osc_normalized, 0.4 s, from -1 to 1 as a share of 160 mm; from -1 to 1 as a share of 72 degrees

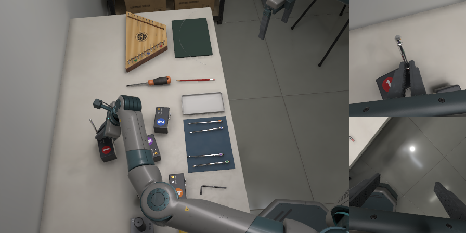R 720 -334 213, 0 0 -100, 0 -100 0, 128. L 858 459 75, 40 42 -82, 74 -68 1, 10. Camera 228 550 1126, 41 -30 -86, -64 -77 -4

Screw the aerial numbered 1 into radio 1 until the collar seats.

[0.002, 0.005, 0.000, 0.000, 0.000, 0.000, -1.00, -0.009, 0.012, -0.003, 0.001, -0.001, -0.479, 1.00]
